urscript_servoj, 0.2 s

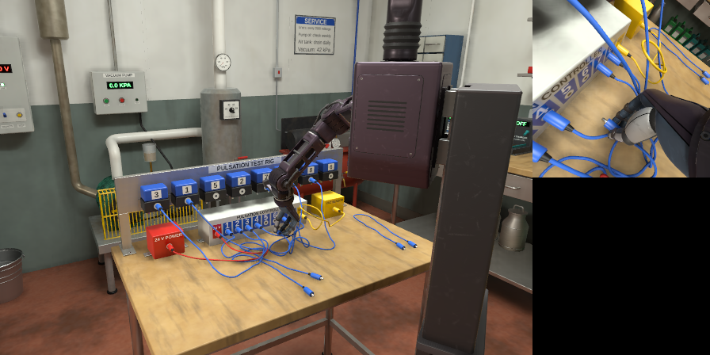R joints 72 44 -123 83 -114 58 0, 454 -289 867, 32 25 -91, -46 -80 -38, 8, tips 14 26 106, 19 47 107, 4 46 106, -11 41 102, -23 40 91. Torso joints 837. Base. Camera -117 777 1414, 49 -83 -28, -86 -51 0
servoj([1.2520, 0.7657, -2.1485, 1.4492, -1.9855, 1.0052, 0.0021])
rq_move(228)
set_thumb([0.014, 0.026, 0.106])
set_index([0.019, 0.047, 0.107])
set_middle([0.004, 0.046, 0.106])
set_ring([-0.011, 0.041, 0.102])
set_little([-0.023, 0.040, 0.091])
set_torso([0.837])
set_base([0.000, 0.000, 0.0000])

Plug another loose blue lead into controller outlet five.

servoj([1.2523, 0.7612, -2.1466, 1.4296, -1.9809, 1.0020, -0.0148])
rq_move(255)
set_thumb([0.014, 0.045, 0.100])
set_index([0.017, 0.035, 0.102])
set_middle([0.004, 0.038, 0.102])
set_ring([-0.010, 0.039, 0.101])
